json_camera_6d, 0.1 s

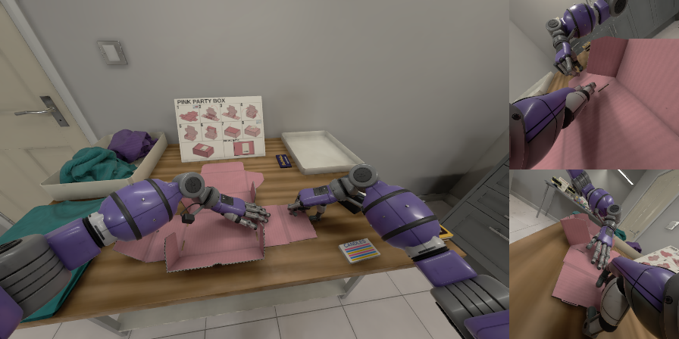R 155 160 561, -21 78 59, -97 -24 -4, 24, tips 16 19 107, 17 73 107, 6 44 74, -10 40 66. L -59 190 563, 6 79 61, -99 14 -8, 30, tips 56 -104 74, 27 -143 97, 5 -155 99, -18 -144 99. Base. Camera 464, 0 -81 -59
{"right": {"position": [0.155, 0.160, 0.561], "rotation": [-0.112, 0.585, -0.803, -0.970, -0.238, -0.039], "gripper": 0.024, "thumb": [0.016, 0.019, 0.107], "index": [0.017, 0.073, 0.107], "middle": [0.006, 0.044, 0.074], "ring": [-0.010, 0.040, 0.066]}, "left": {"position": [-0.059, 0.190, 0.563], "rotation": [0.148, 0.599, -0.787, -0.987, 0.139, -0.080], "gripper": 0.030, "thumb": [0.056, -0.104, 0.074], "index": [0.027, -0.143, 0.097], "middle": [0.005, -0.155, 0.099], "ring": [-0.018, -0.144, 0.099]}, "base": [0.000, 0.000, 0.000]}

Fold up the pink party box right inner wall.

{"right": {"position": [0.149, 0.153, 0.557], "rotation": [-0.112, 0.585, -0.803, -0.928, -0.351, -0.126], "gripper": 0.009, "thumb": [0.018, 0.023, 0.106], "index": [0.017, 0.073, 0.108], "middle": [0.006, 0.044, 0.074], "ring": [-0.010, 0.040, 0.065]}, "left": {"position": [-0.065, 0.207, 0.571], "rotation": [0.147, 0.578, -0.803, -0.988, 0.056, -0.141], "gripper": 0.015, "thumb": [0.056, -0.104, 0.074], "index": [0.027, -0.136, 0.104], "middle": [0.003, -0.134, 0.119], "ring": [-0.018, -0.139, 0.104]}, "base": [0.000, 0.000, 0.000]}
